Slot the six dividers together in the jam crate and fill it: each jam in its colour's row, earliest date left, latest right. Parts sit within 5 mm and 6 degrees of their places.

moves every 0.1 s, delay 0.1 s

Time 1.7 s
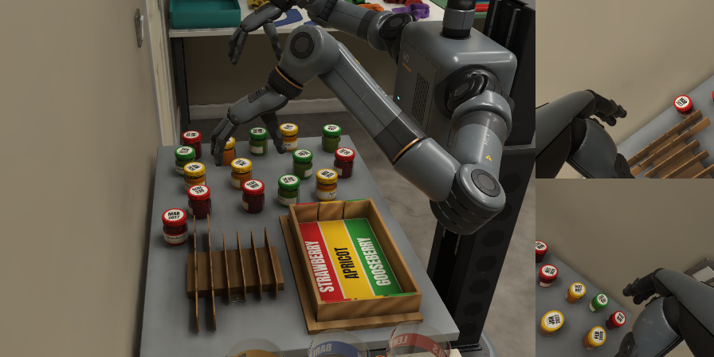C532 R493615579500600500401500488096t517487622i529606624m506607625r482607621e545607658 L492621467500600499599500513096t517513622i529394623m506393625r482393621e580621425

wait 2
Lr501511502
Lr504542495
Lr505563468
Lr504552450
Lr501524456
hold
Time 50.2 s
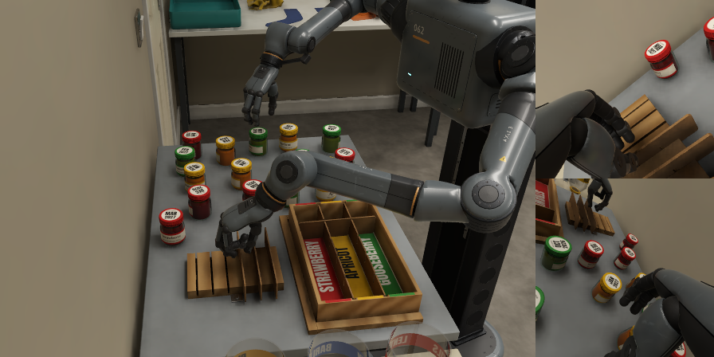C532 R496661587499600500439499421063t516507623i527586624m506587624r487540567e575598667 L486681466499600499599501512013t516468623i525439625m506438624r487460567e598636444

L501514500
L500511500t500498500i500503500m500502500
L500507500t500496500i499505500m500505500
L500504500i499506500
Lt500496500i499506499m500505500
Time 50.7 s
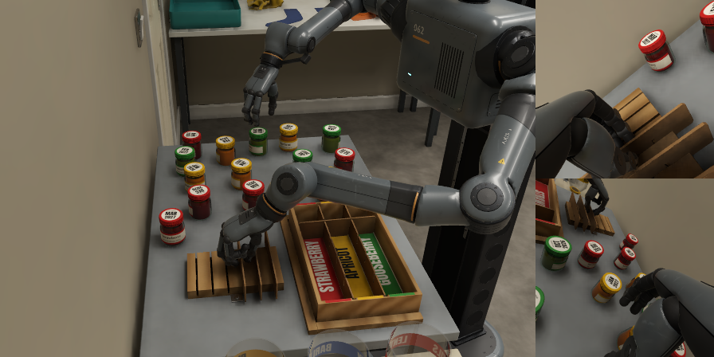C532 R496661587499600500439499421063t516507623i527586624m506587624r487540567e575598667 L486687466499600499599501512008t517466623i524442625m506441624r487460567e599638446

Lt500496500i499506499m500505500
Li500504500m500505500
Lt501500500i500501500m500500499
Lt501490497i500504498m500503498r500500499
Lt503480492i499509496m500507496r500500497
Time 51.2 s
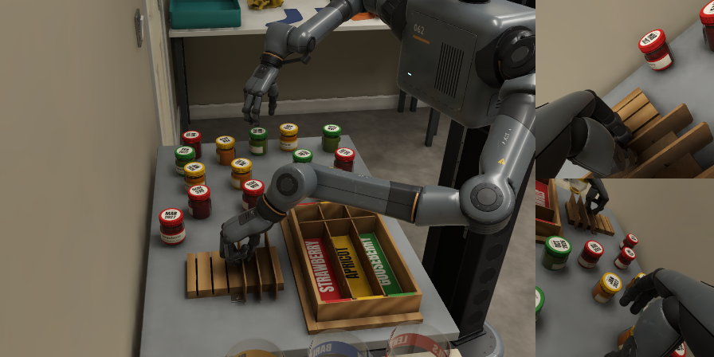C532 R496661587499600500439499421063t516507623i527586624m506587624r487540567e575598667 L486687466499600499599501512001t517464624i524447625m506446624r487460567e599638446

L500499500t503474488i499513494m500511494
L500491500t503476489r500500497
L501480500i499514494m500512494r500500497
L504470501r500500497
L508466502500501500500r500500497
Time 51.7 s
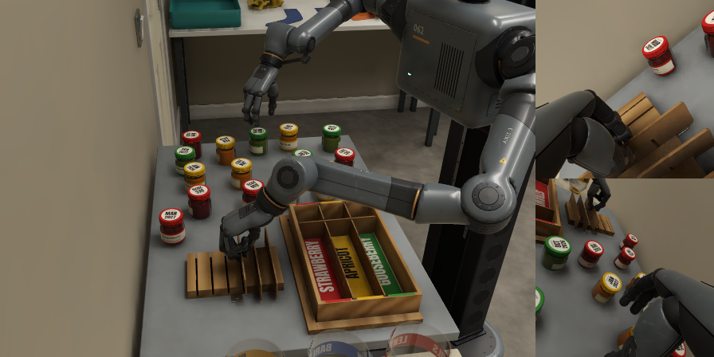C532 R496661587499600500439499421063t516507623i527586624m506587624r487540567e575598667 L487681466499600499599501512000t516460623i524447624m506447624r487460562e598637445

L512472503500506500500r500500497
L516482504500513500500
L517489504500517501500r500499498
L518494504500518501500e516489484
L520498505501518501500
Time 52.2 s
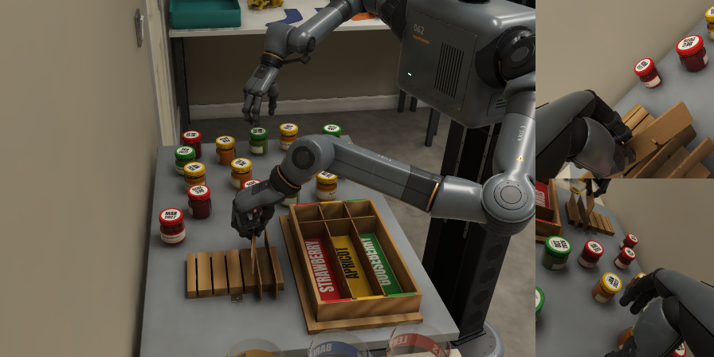C532 R496661587499600500439499421063t516507623i527586624m506587624r487540567e575598667 L494670468498600499600502492000t516460623i524447624m506447624r487459558e604633438

L522499506501518500500r500499499
L523500506500518500500
L523500506500519501500
L523501506501519501500
L523500505501518501500
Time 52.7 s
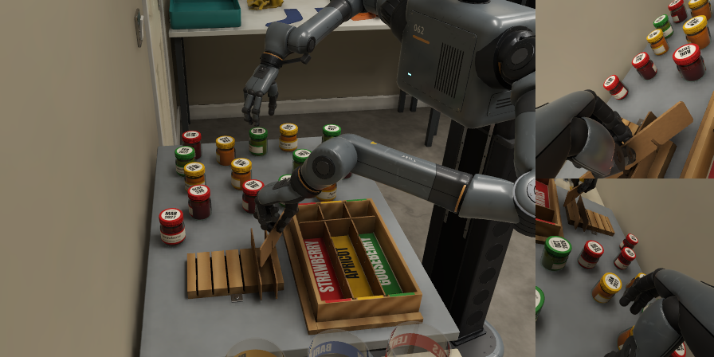C532 R496661587499600500439499421063t516507623i527586624m506587624r487540567e575598667 L507670471496600500591504458000t516460623i524447624m506447624r487458557e613628431

L523500506500518501500
L523501506500518500500
L523500506500518500500
L523500505500518501500
L523500505500519501500
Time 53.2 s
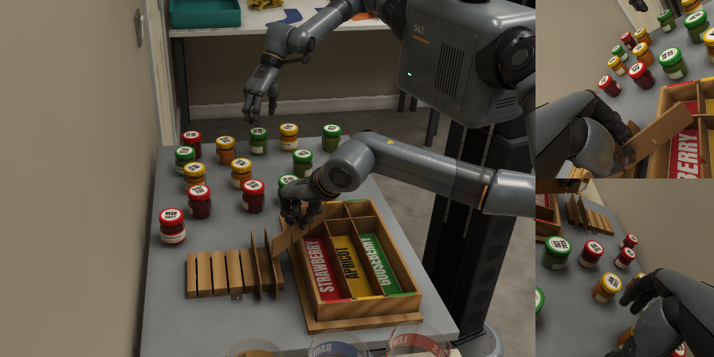C532 R496661587499600500439499421063t516507623i527586624m506587624r487540567e575598667 L519670475495600502571505429000t516460623i524447624m506447624r487458557e621622427

L523501506501519500500
L523501506501518500500
L523500506500518501500
L523500505500518501500
L523501506500518500500
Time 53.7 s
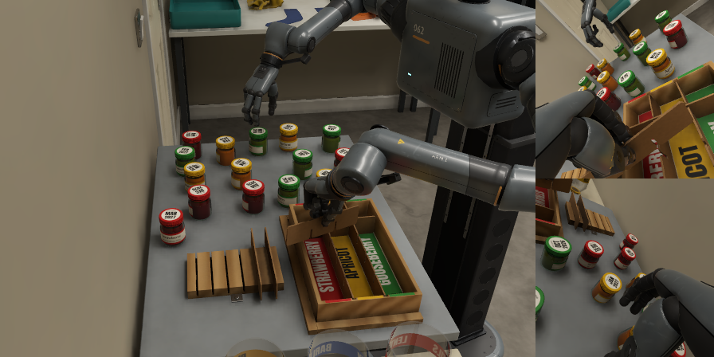C532 R496661587499600500439499421063t516507623i527586624m506587624r487540567e575598667 L532670478494600504542506409000t516460623i524447624m506447624r487458557e626619425

L521501505500518500500
L519500505500516501500
L515500504500512501500
L511500503500509500500
L506500501
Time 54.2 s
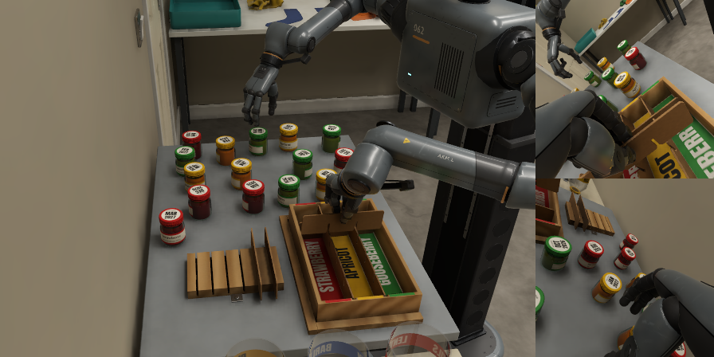C532 R496661587499600500439499421063t516507623i527586624m506587624r487540567e575598667 L542670481494600506514507401000t516460623i524447624m506447624r487458557e628617424

hold
hold
L500503501499502499500
L500507502498503498500
L500509502
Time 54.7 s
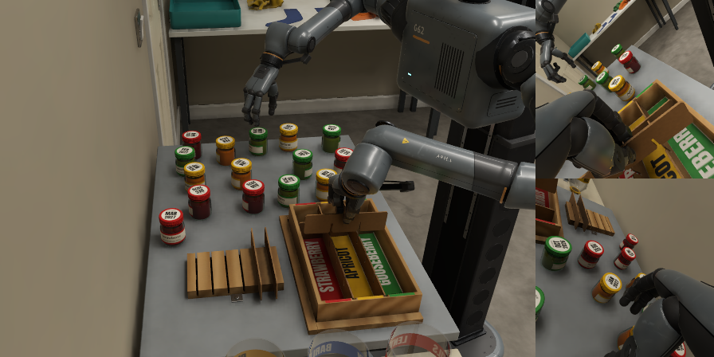C532 R496661587499600500439499421063t516507623i527586624m506587624r487540567e575598667 L543671481495600505510505401000t516460623i524447624m506447624r487458557e628617424

L500509501
L502507500
L504504500t504477490i499515493r500499499
L503505500
L500507500500500499500
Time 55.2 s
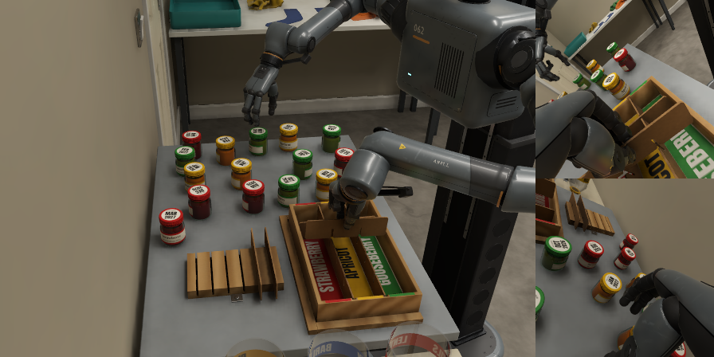C532 R496661587499600500439499421063t516507623i527586624m506587624r487540567e575598667 L544675482496600504510505401000t516461623i524447624m506447624r486457557e627619425

L498509500501500497500
L497510500501500496500
L498513500
L499513500500500499500
L499513500
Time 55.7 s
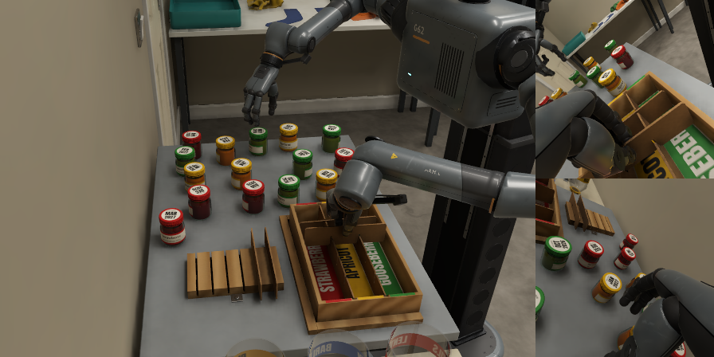C532 R496661587499600500439499421063t516507623i527586624m506587624r487540567e575598667 L544680482501600505510505401000t517461623i524447624m506447624r486457556e625622426

L499513500
L500513500
L500512499
L499508500
L499503500
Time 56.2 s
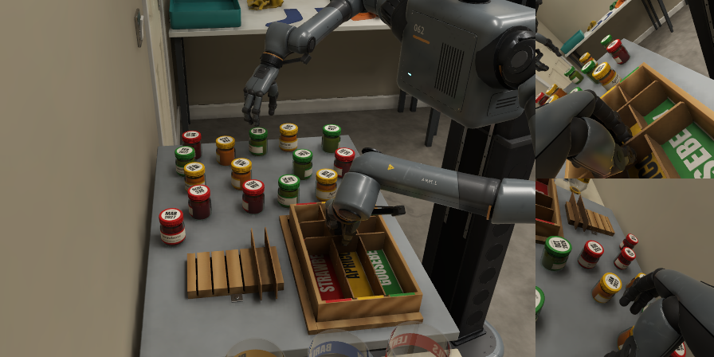C532 R496661587499600500439499421063t516507623i527586624m506587624r487540567e575598667 L544687482501600505510505401000t517461623i524447624m506447624r486457556e625624428

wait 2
Lt502482493i499511495m500508495
L499500500t501494498i500504499m500503499
Lt500501500i500499500m500499500
Lt500501500i500499500m500499500
Lt500501500i500498500m500498500
Lt500502500i500498500m500498500
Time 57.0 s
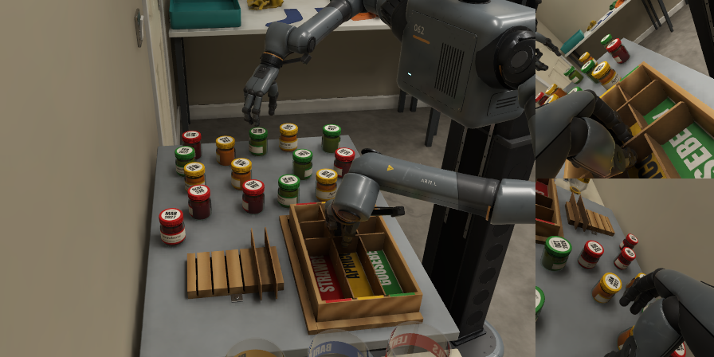C532 R496661587499600500439499421063t516507623i527586624m506587624r487540567e575598667 L543687482501600505510505401001t517463623i524445625m506446624r486457556e624625428

L500499500t500505500i501493500m500494500r500501502
Lt500506500m500494500r500501505
L500492500t500504500r500501505
L500485500r500501505
L500483500500497500500m500499501r500501505
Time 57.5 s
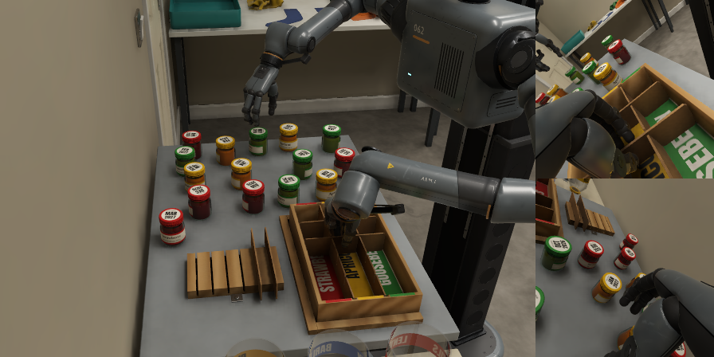C532 R496661587499600500439499421063t516507623i527586624m506587624r487540567e575598667 L543685482501600505510505401013t517468623i525438625m506439624r487458560e624624427

L499484499499493499500r500501505
L497487499499488499500e507490495
L494489498500484500500t500499501
L491491497500482500500
L488493497500482500500
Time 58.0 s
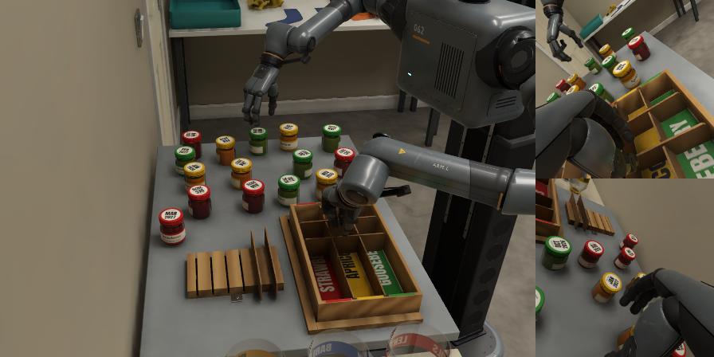C532 R496661587499600500439499421063t516507623i527586624m506587624r487540567e575598667 L542677481501600505527504404014t517469623i525438625m506438625r487459566e627620425

L484496495500483500500
L481497494499483500500
L477498494499482499500
L476500493500482499500
L476501493500482500500
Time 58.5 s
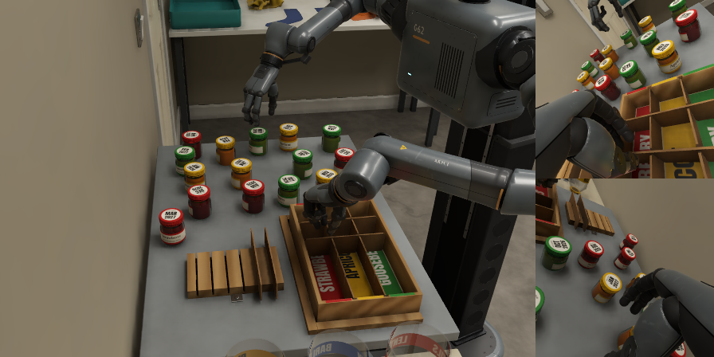C532 R496661587499600500439499421063t516507623i527586624m506587624r487540567e575598667 L531675478500600504560503420013t517468624i525438625m506438625r487459566e627620426

L478501494499482501500
L479501494499483500500
L479502494499483500500
L478502494499482500500
L479502494499482500500
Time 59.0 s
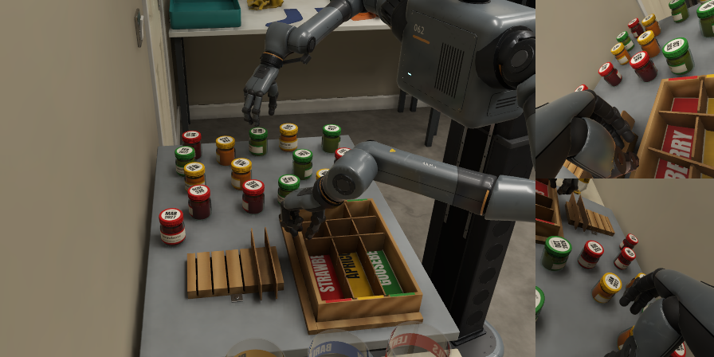C532 R496661587499600500439499421063t516507623i527586624m506587624r487540567e575598667 L519676474499600503583502445013t517468624i525438625m506438625r487459566e623625428

L479501494499482500500
L479501494499482500500
L479502494499483500500
L479502494499483500500
L479502494499482500500
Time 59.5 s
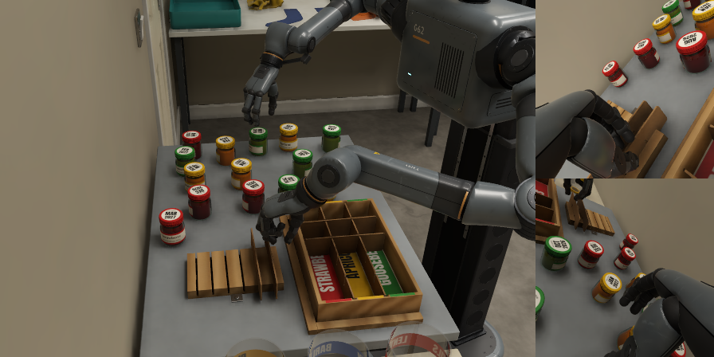C532 R496661587499600500439499421063t516507623i527586624m506587624r487540567e575598667 L507676471499600501597501475013t517468624i525438625m506438625r487459566e616632433

L479502494499482500500
L480501494499484500500
L482501495499485500500
L486501496499488500500
L490501498499492500500
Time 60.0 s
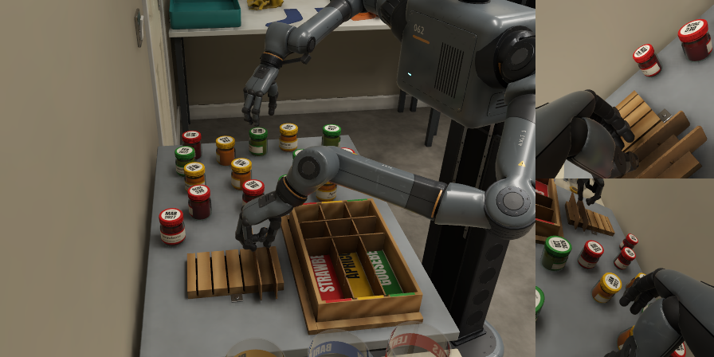C532 R496661587499600500439499421063t516507623i527586624m506587624r487540567e575598667 L496677467500600500600500507013t517468624i525438625m506438625r487459566e607637440

L495500499500496500500
hold
hold
L501505500
L501511500500499501500
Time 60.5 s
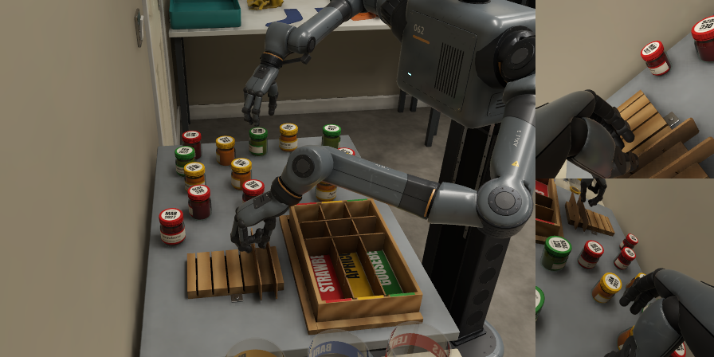C532 R496661587499600500439499421063t516507623i527586624m506587624r487540567e575598667 L494678467500600500599500512013t517468624i525438625m506438625r487459566e604638442

L501515500
L500515499
L500514500
L501512501t500496500i500503500m500503500
L501508500t500493500i500505500m500506500
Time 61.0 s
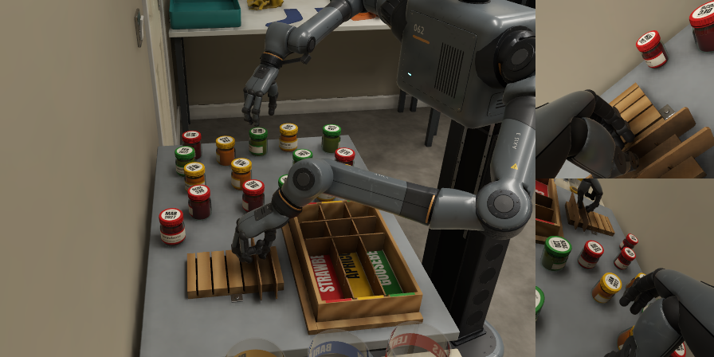C532 R496661587499600500439499421063t516507623i527586624m506587624r487540567e575598667 L494685467499600500599501513013t517468624i525438625m506438625r487459566e605640444

L500503500i499505500
Lt500493500i499506500m500506500
L500500500i499506500m500506500
Lt500497499i500503500m500502499
Lt502487495i500505498m500505497r500500499
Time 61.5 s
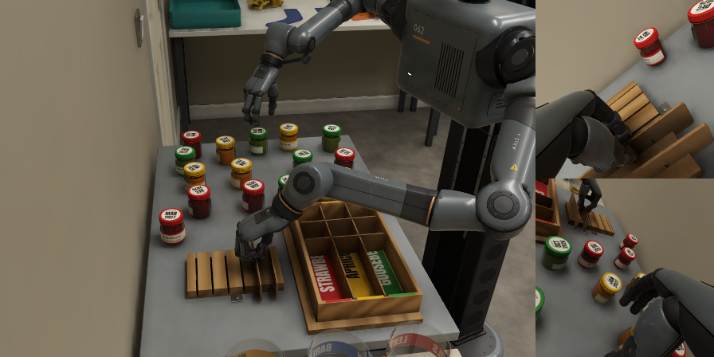C532 R496661587499600500439499421063t516507623i527586624m506587624r487540567e575598667 L494687467499600500599501513000t516462625i524445625m506445626r487459566e606641444

Lt503477490i499509495m500509494r500500497
Lt504471486i499513494m500513493
L500498500t504473487i499513494m500513493r500500497
L500490500i499514494m500514493r500500497
L500480500e497492493
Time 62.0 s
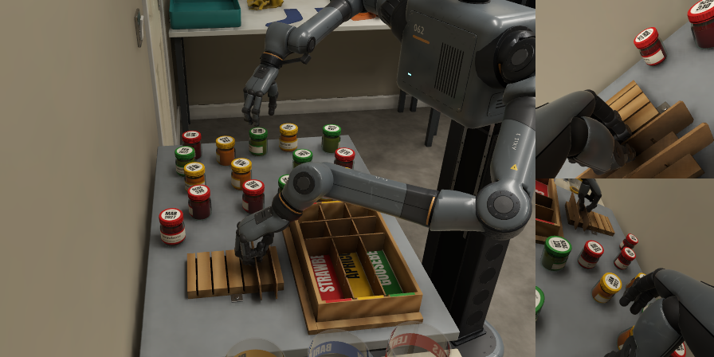C532 R496661587499600500439499421063t516507623i527586624m506587624r487540567e575598667 L494686467499600500599501513000t516458623i524445625m506445625r487459563e606641444

L504471500r500500497
L508466500500501499500
L512472500500507500500r500499497
L514482499499513501500
L516490499500517501500
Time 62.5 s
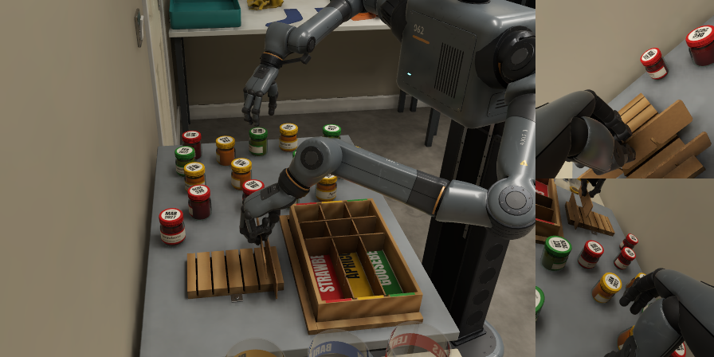C532 R496661587499600500439499421063t516507623i527586624m506587624r487540567e575598667 L498672467499600499600501506000t516459623i524445625m506445625r487459559e607636439

L516494499500518500500r500499498
L518497499500519500500
L519498499501519501500
L520499499501518501500
L521501499500518501500
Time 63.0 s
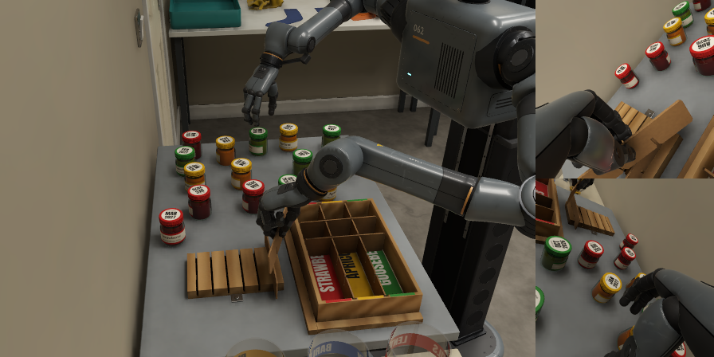C532 R496661587499600500439499421063t516507623i527586624m506587624r487540567e575598667 L508669467497600500596503471000t516459623i524445625m506445625r486457556e616629432

L521500499500518501500
L521500499500518500500
L521501499500519500500
L520500499501519501500
L520500499501518501500
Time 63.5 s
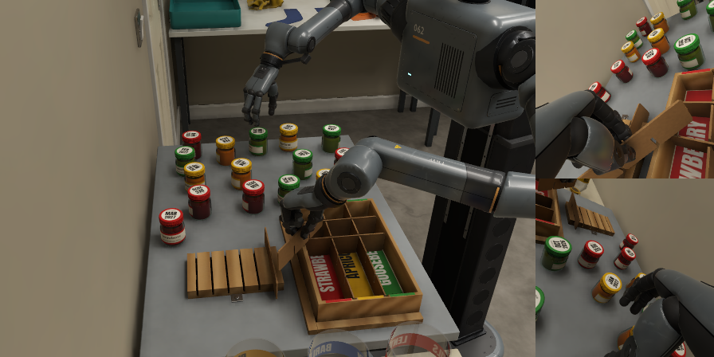C532 R496661587499600500439499421063t516507623i527586624m506587624r487540567e575598667 L518670466496600501582504443000t516459623i524445625m506445625r486457556e625622427

L521500500500518500500
L521500500500519500500
L521500499500519501500
L521501499500519501500
L521500499500518500500
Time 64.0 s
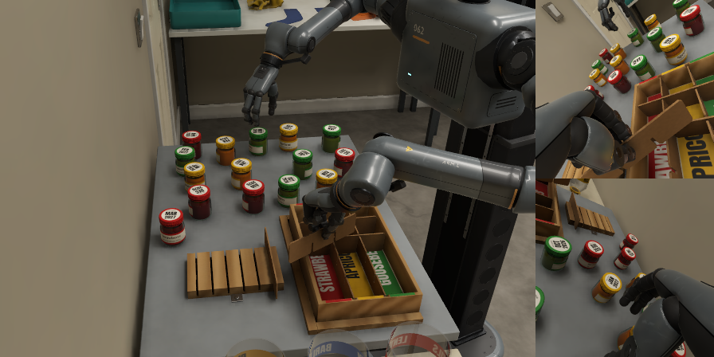C532 R496661587499600500439499421063t516507623i527586624m506587624r487540567e575598667 L531670466495600503554505416000t516459623i524445625m506445625r486457556e630617424

L521501499500518500500
L520500499500519501500
L519500499500518501500
L518500499500516500500
L514500500500512500500
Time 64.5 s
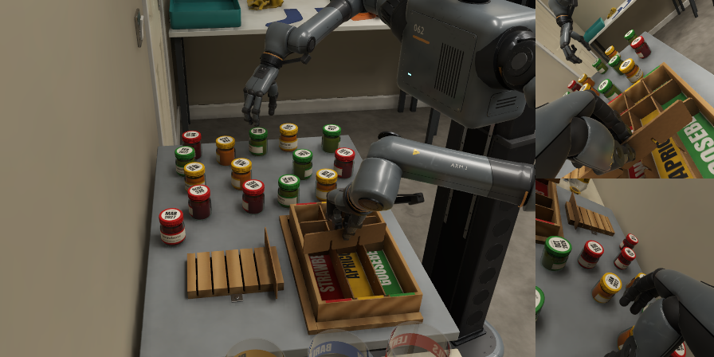C532 R496661587499600500439499421063t516507623i527586624m506587624r487540567e575598667 L542670466494600505522506403000t516459623i524445625m506445625r486457556e633615424

L510500500500508500500
L505501499500505500500
hold
L500500500500500499500
Le499497499
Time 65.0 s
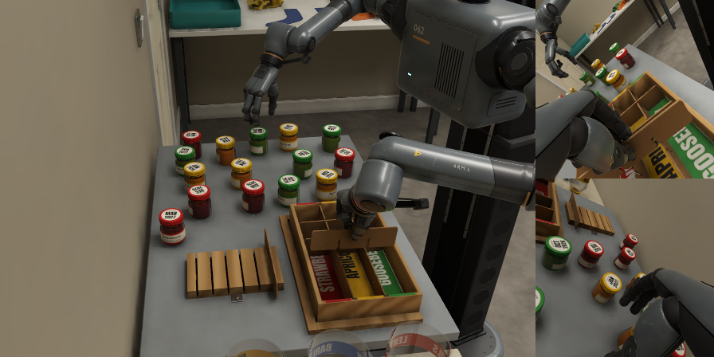C532 R496661587499600500439499421063t516507623i527586624m506587624r487540567e575598667 L546670466495600505511506401000t516459623i524445625m506445625r486457556e634615424

hold
hold
L500504499501501501500
L500509498501502501500
L500511499
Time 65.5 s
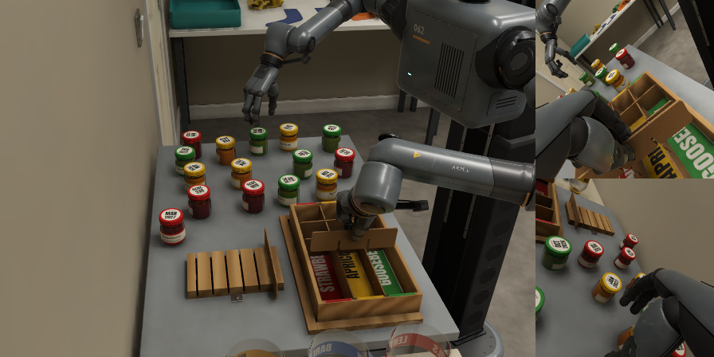C532 R496661587499600500439499421063t516507623i527586624m506587624r487540567e575598667 L546671466494600506510507401000t516459623i524445625m506445625r486457556e633614423

L500510500
L502507501
L503504501
L502505500
L500507500500500499500
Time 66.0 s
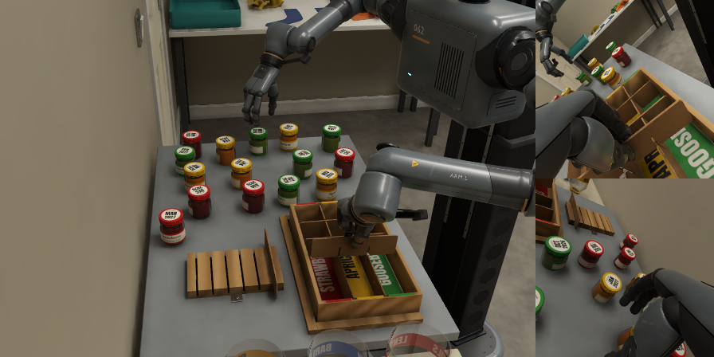C532 R496661587499600500439499421063t516507623i527586624m506587624r487540567e575598667 L546675466495600506509507401000t516459623i524445625m506445625r486457556e634616424

L498509500501500497500
L498510500501501496500
L499512500
L499513499500500499500
L500513499
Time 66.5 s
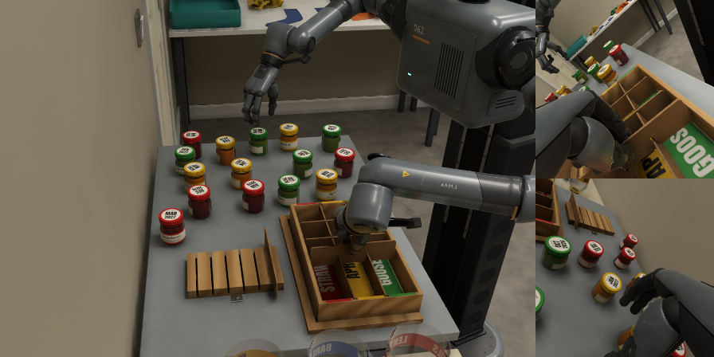C532 R496661587499600500439499421063t516507623i527586624m506587624r487540567e575598667 L546680466499600508509508401000t516459623i524445625m506445625r486457556e631619425

L499513500t505474489m500514492
L499513500
L499512500
L500508500
L500503500
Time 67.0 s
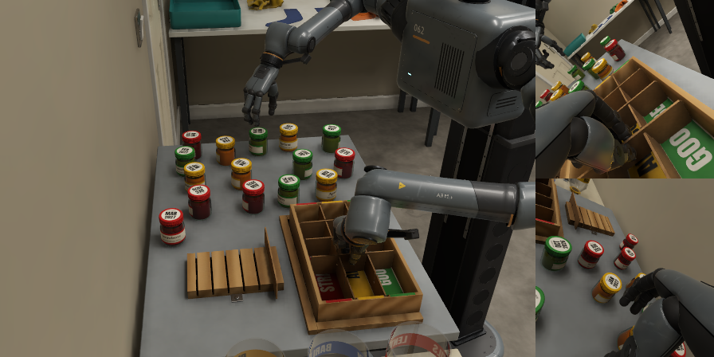C532 R496661587499600500439499421063t516507623i527586624m506587624r487540567e575598667 L546686465499600507509508401000t517459624i524445625m506446624r486457556e630622426

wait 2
L500500500t502486495i499507497m500507497
Lt500500499i500501500m500501500
Lt500501500i500499500m500499500
L500500500t500501500i500498500m500498500
Lt500501500i500498500
Lt500502500i500497500m500497500
